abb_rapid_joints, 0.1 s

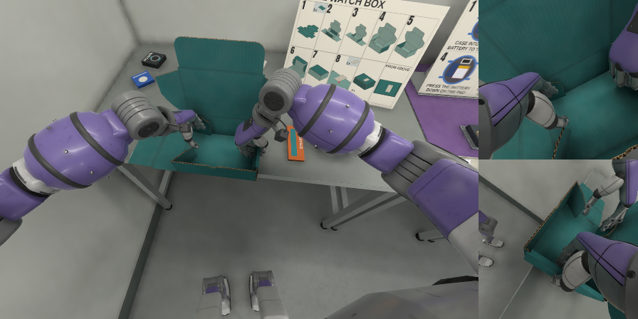R joints 54 32 -55 104 56 -86 -22, 399 -88 897, -7 -35 -94, 22 91 -35, 10, tips 15 35 123, 20 60 124, 4 62 124, -12 59 120. L joints 53 42 -58 110 37 -65 48, 452 87 910, -11 -15 -98, -97 25 7, 59, tips 19 -32 125, 21 -105 125, 4 -107 125, -13 -107 121. Torso joints 509. Base. Head -6 60. Camera 103 -7 1387, 50 -5 -87, -10 -99 0
T_ROB_R: MoveAbsJ [53.9,32.2,-54.7,104.0,55.8,-85.6,-22.1], vmax, fine, tool0;
T_ROB_R: g_MoveTo 10.4;
T_ROB_R: Set_thumb [14.8,35.3,123.1];
T_ROB_R: Set_index [19.9,59.7,124.3];
T_ROB_R: Set_middle [4.0,61.6,124.4];
T_ROB_R: Set_ring [-12.0,59.0,119.7];
T_ROB_L: MoveAbsJ [52.7,41.8,-58.0,110.4,37.5,-65.3,48.2], vmax, fine, tool0;
T_ROB_L: g_MoveTo 58.5;
T_ROB_L: Set_thumb [19.2,-32.4,125.1];
T_ROB_L: Set_index [21.4,-104.8,124.5];
T_ROB_L: Set_middle [4.1,-107.0,125.1];
T_ROB_L: Set_ring [-12.5,-106.7,121.5];
Set_torso [509.2];
Set_base [0.0,0.0,0.0];
Set_head [-5.8,60.2];

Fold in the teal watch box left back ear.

T_ROB_R: MoveAbsJ [54.2,31.9,-55.1,104.0,55.2,-86.2,-21.7], vmax, fine, tool0;
T_ROB_R: g_MoveTo 0.4;
T_ROB_R: Set_thumb [20.3,65.2,109.0];
T_ROB_R: Set_index [19.8,41.6,117.2];
T_ROB_R: Set_middle [4.2,57.2,123.0];
T_ROB_R: Set_ring [-11.7,57.9,119.1];
T_ROB_L: MoveAbsJ [52.5,43.2,-57.7,111.7,38.2,-65.6,48.0], vmax, fine, tool0;
T_ROB_L: g_MoveTo 59.7;
T_ROB_L: Set_thumb [19.6,-32.3,125.1];
T_ROB_L: Set_index [21.5,-106.4,124.3];
T_ROB_L: Set_middle [3.7,-107.6,125.1];
T_ROB_L: Set_ring [-12.5,-106.5,121.5];
Set_base [0.0,0.2,0.0];
